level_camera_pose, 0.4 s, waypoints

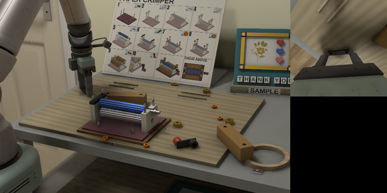R -228 585 1514, 0 100 1, 42 0 -91, 67. Camera 611, -2 38 92, 100 5 0
R443646628500600501542500409067

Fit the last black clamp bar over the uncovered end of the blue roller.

R449638620500600500533500405062
